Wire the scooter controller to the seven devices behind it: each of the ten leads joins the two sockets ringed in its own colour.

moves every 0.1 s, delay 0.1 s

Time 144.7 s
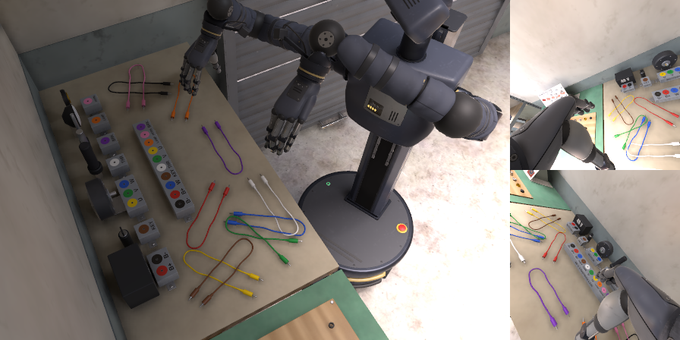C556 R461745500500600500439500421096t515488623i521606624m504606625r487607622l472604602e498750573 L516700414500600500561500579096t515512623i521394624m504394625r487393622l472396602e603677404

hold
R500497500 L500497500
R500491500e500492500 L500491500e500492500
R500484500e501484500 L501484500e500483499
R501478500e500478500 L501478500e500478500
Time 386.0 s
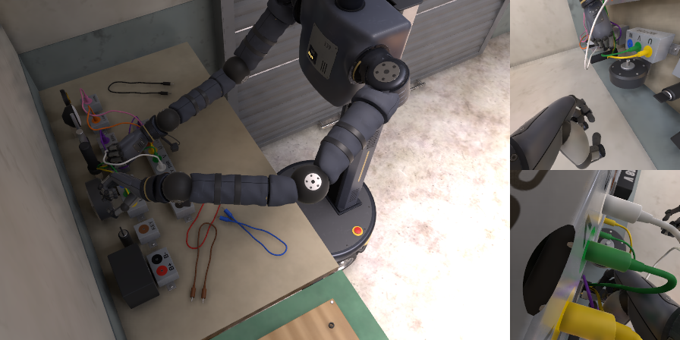C556 R384787459407536509487490401003t518534607i518561609m506544574r490540566l478539560e483771539 L404748390422541453552500414010t517471606i517435608m506456574r490460566l479461560e532729396

R500496500i501494499
Ri501494500
R500501500t500501500i501495500
Rt500502500i500495499
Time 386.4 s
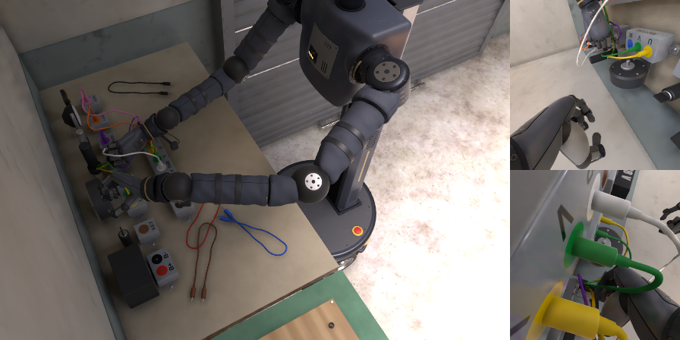C556 R384786459407535509487490401000t517536606i519555609m506544574r490540566l478539560e483771539 L404748390422541453552500414010t517471606i517435608m506456574r490460566l479461560e532729396

Rt500501499i500497498
Rt501507496i502491495m500500498r500500498l501501498
R500501500t502513492i503486491m500500497r500500497
Rt502515491i502485490m500500497r500500497l501501497
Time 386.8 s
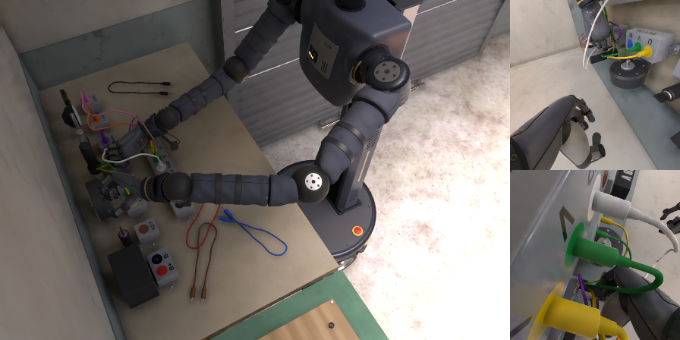C556 R384785459407535509487490401000t518537606i521553608m506544573r490540565l479539559e483771539 L404748391422541453552500414010t517471606i517435608m506456574r490460566l479461560e532729396

Rm500500497r500500497
Rt502511494i502489493m500500497r500500497l501500498
Rt501507497i501493496m500500497r500500497l500500498
Rm500500497r500500497l500500498
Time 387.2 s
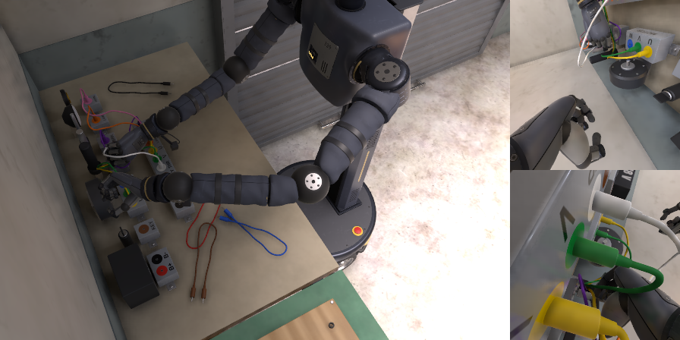C556 R384786459407535509487490401000t517537606i519552608m507544569r490540561l479540555e483771539 L404748391422541453552500414010t517471606i517435608m506456574r490460566l479461560e532729396

Rm500500497l500500498
Rt501509496i501491495m500500497r500501497l500501498
Rt502511494i502489493m500500497l500501498
R500502500t502513493i501487492l500501498
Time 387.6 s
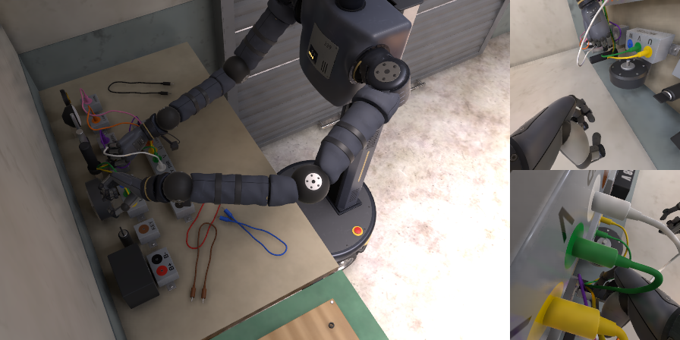C556 R384785459407535509487490401000t517537606i522553609m507544565r490541558l478540553e483771539 L404748391422541453552500414010t517471606i517435608m506456574r490460566l479461560e532729396

R500504501t502514492i501486490m500501498r500501498
R500504501t503516491i503485489l500501499
R500506501r500501499
R500508502r499502499 L500501500
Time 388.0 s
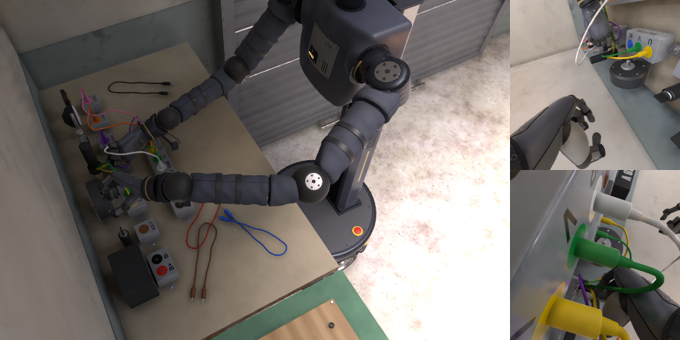C556 R384786459407535509487490401000t516537606i519552608m507545563r490542556l478542551e483771539 L405748391422541453552500414010t517471606i517435608m506456574r490460566l479461560e532729396

R501510502
R501512503
R501513504
R500514505
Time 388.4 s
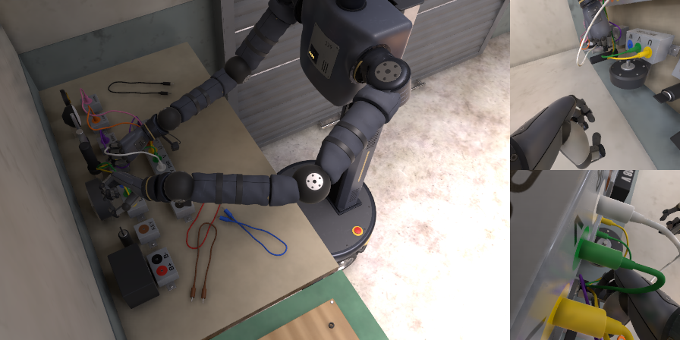C556 R385786459407535508487489401000t516538606i519552608m507545563r490543556l478542551e484771539 L405748391422541453552500414010t517471606i517435608m506456574r490460566l479461560e532730396

R500515504
R499515503
R499514502
hold
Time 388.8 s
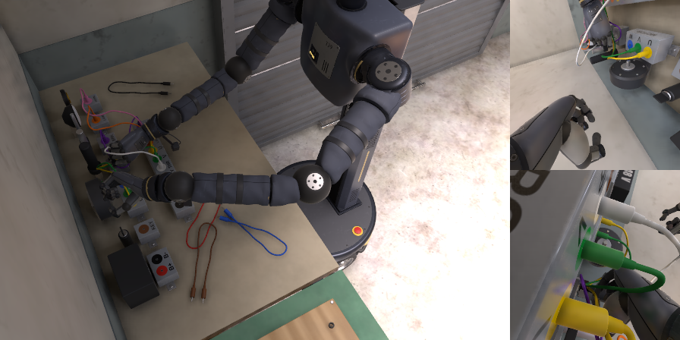C556 R385786459406534508487489401000t515538606i519553608m507545563r490543556l478542551e484772539 L405748391422541453552500414010t517471606i517435608m506456574r490460566l479461560e532730396

hold
hold
R498514501t505518488i505481486
R496514500t507527479i507474477r500500501
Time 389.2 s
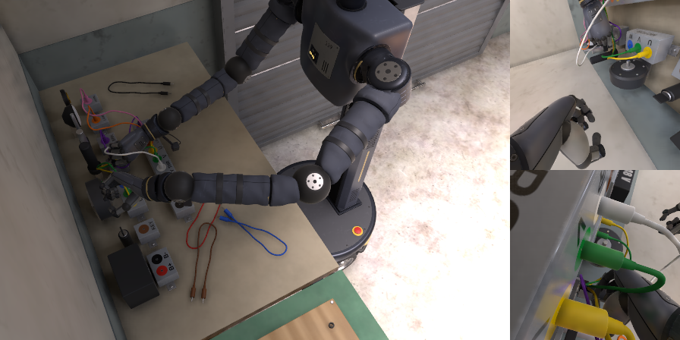C556 R385786459406534508487489401000t515538606i519553608m507545563r490543556l478542551e484772539 L405748391422541453552500414010t517471606i517435608m506456574r490460566l479461560e532730396

R496515502t507529475i507472473
R497516504t508530475i508472473
R499517505r500500499
R500519505
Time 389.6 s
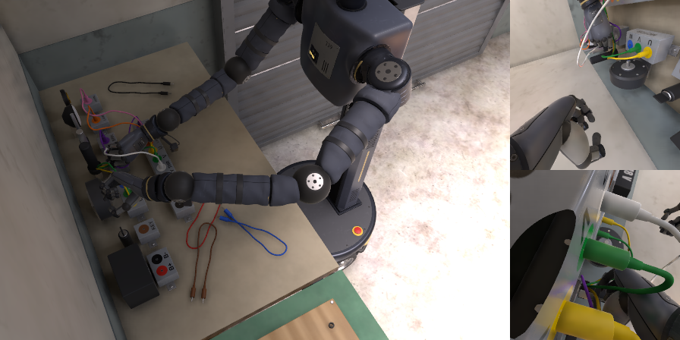C556 R384787459406534508488489401000t514540606i519554608m507545563r490543556l478542551e483771538 L405748391422541453552500414010t517471606i517435608m506456574r490460566l479461560e532730396

R499520504
R498517503
R498518503
R497518504
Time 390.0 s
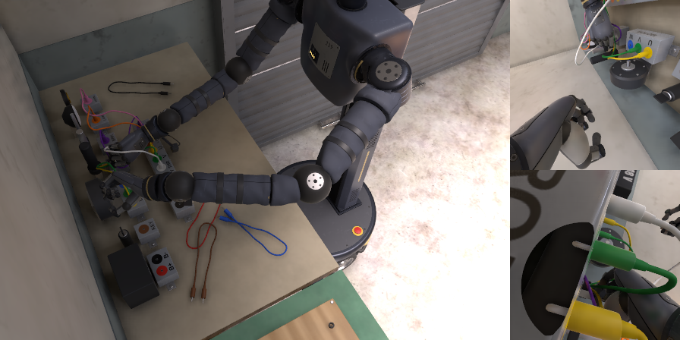C556 R384788459406534508488488401000t514541606i519554608m507545563r490543556l478542551e484772538 L405747391422541453552500414010t517471606i517435608m506456574r490460566l479461560e532730396

hold
hold
R499508501t508525480i507472477m500500501r500500501
R500499499t505513491i503484489m500499505r500498503l500500502
R500497499t503498499i500501498m500501507r500499505l501497505
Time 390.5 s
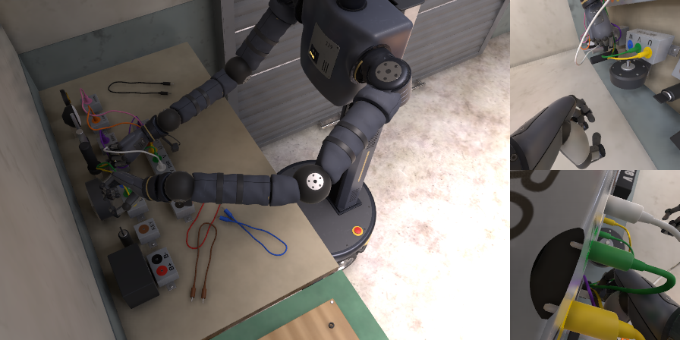C556 R384788459407535508487489401000t515541606i519554608m507545563r490543556l478542551e484771538 L405748391422541453552500414010t517471606i517435608m506456574r490460566l479461560e532730396

R500496499t503492501i499508500m500501508r500499505l501497506 L500500501
R504495499t503491501i498510500m500500506r500499504l501498506 L509499504
R507494499t502492502m500500502r500500502 L518499509
R513491500t500497500i499502500m500499501r500500502 L531500516500499499500
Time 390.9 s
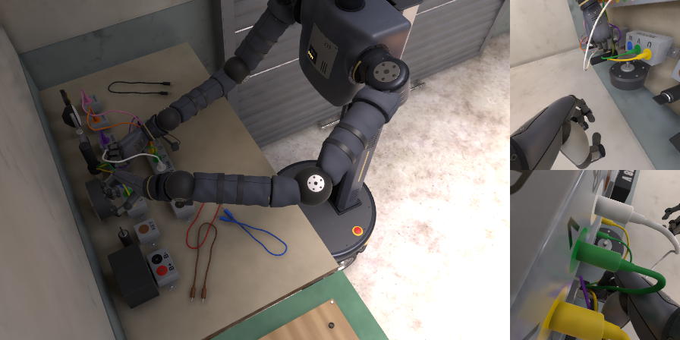C556 R385786459407536509487490401006t518532606i518562607m507545573r490541563l479539558e483771539 L407748392422541453552500414010t517471606i517435608m506456574r490460566l479461560e533730395

R518486502t499501500m500499501r500500502 L542500523502498497500
R522479507i500499500r500500502e504506517 L549500527505497492500
R526475514m499500501e502505524 L552499528508495488500
R530470523r500499501e503506530 L553499529510493486500
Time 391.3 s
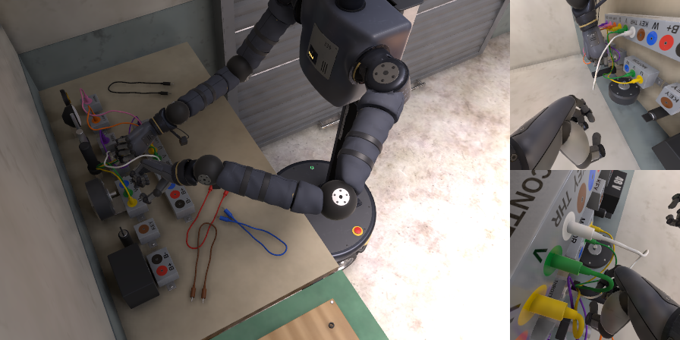C556 R395777462407535509487490401006t517532607i518563607m506544574r490541565l479539559e485774547 L429748404429552452556500417010t517471606i517435608m506456574r490460566l479461560e551732385

R533467531500501497500m500500501r500499501e504505533 L552499529511492484500
R534466536501503489500 L552500528512492484500
R534468537502504482500t500496500i499503500 L551501527512492485500
R533474535502505479500 L546504525510494487500
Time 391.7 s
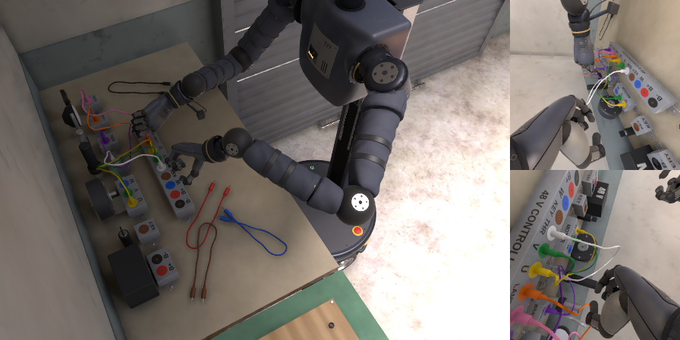C556 R410763477413549512483494402007t517531607i518563608m506544574r490540566l479539559e485774559 L453749416449573456565500424010t517471606i517435608m506456574r490460566l479461560e559731381

R528479531502505481500i500502500 L538506521508495490500
R520485523502504486500 L528506514506496493500
R512490515501502492500 L517505509504498496500
R505495507500501496500 L508503505
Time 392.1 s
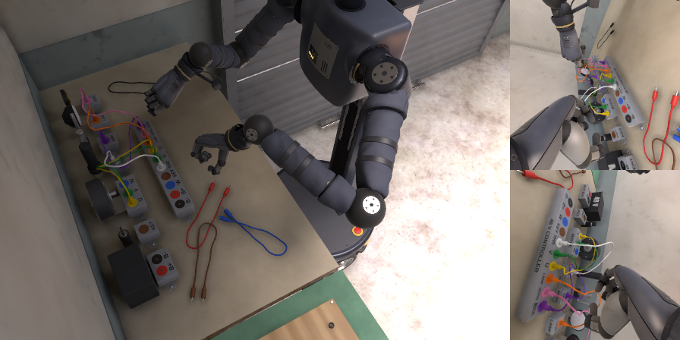C556 R421757488426565517478500403011t517528607i518566608m506544574r490540566l479539559e482773561 L466752423459582460570500428010t517471606i517435608m506456574r490460566l479461560e564731380

hold
L500500500500500499500
hold
hold
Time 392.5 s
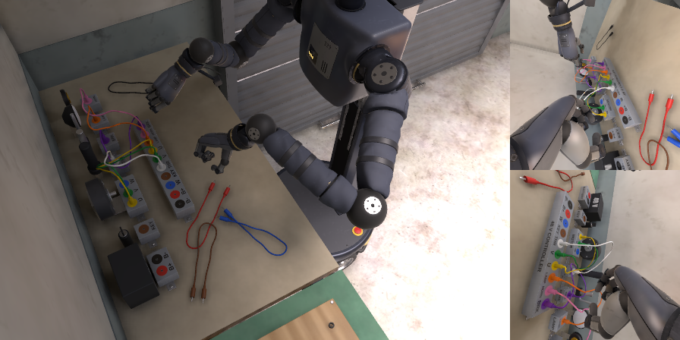C556 R421756488427566517477500403011t517528607i518566608m506544574r490540566l479539559e482772560 L467752424460582460570500428010t517471606i517435608m506456574r490460566l479461560e564731380

hold
B500500506
B500500518
B500500532
R501500498 B500500543
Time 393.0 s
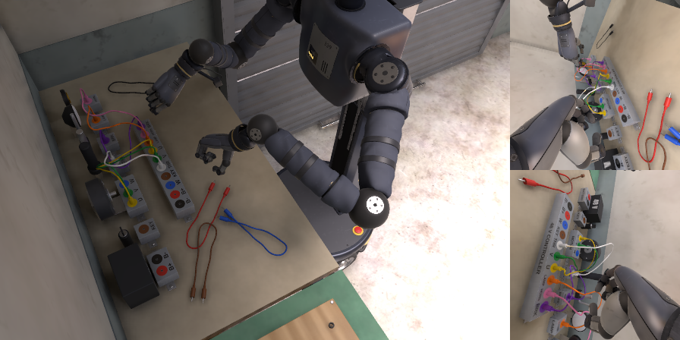C556 R422757483426566515480500402011t517528607i518566608m506544574r490540566l479539559e480772556 L470752420461582459572499431010t517471606i517435608m506456574r490460566l479461560e571731380

L502500498 B500500552
B500500561
L501500500 B500500568
R501500499 B500500572
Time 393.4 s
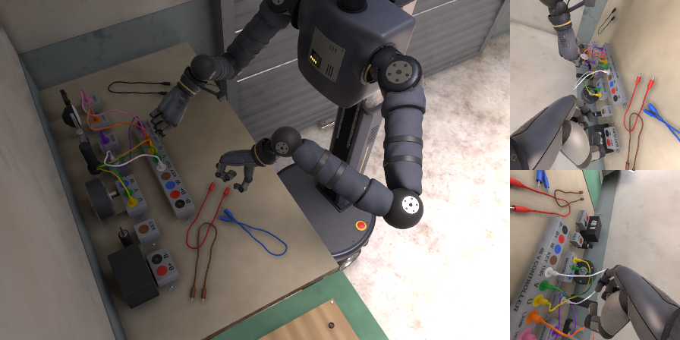C556 R428757461425566504495500400011t517528607i518566608m506544574r490540566l479539559e475772543 L485752406468582454581499442010t517471606i517435608m506456574r490460566l479461560e588731381

B500500574
B500500574
B500500572
R500499501 B500500568
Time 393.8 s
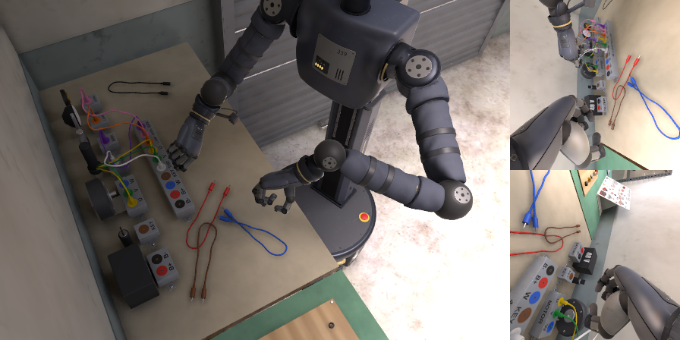C556 R444757430426566487517500402011t517528607i518566608m506544574r490540566l479539559e471772520 L512752389479583448592500462010t517471606i517435608m506456574r490460566l479461560e618731388

B500500561
B500500553
R499500501 B500500543
B500500532
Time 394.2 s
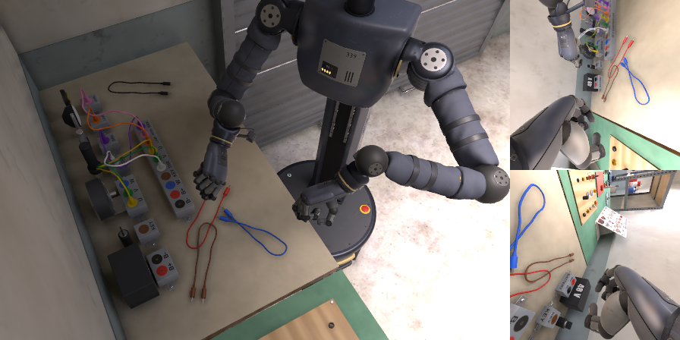C556 R463756406430566473536500407011t517528607i518566608m506544574r490540566l479539559e472772500 L537752380489583445598500480010t517471606i517435608m506456574r490460566l479461560e642731399

B500500520
R499501501 L498500501
R498501502
hold
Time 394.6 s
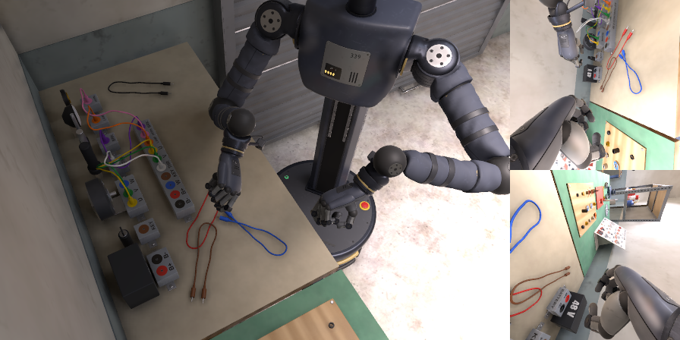C556 R470757399432566468542500409011t517528607i518566608m506544574r490540566l479539559e473772494 L546752378493583444599500487010t517471606i517435608m506456574r490460566l479461560e649731404

hold
hold
hold
R498501495501504498500
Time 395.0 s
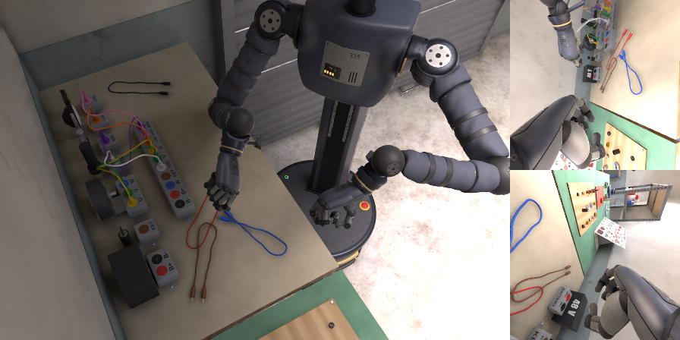C556 R469757400432566468542500409011t517528607i518566608m506544574r490540566l479539559e473772494 L546752378493582444599500487010t517471606i517435608m506456574r490460566l479461560e649731404

R496503490503509495500
R494506484504514492500
R493507479505520489500
R493507479505522487500e505483466
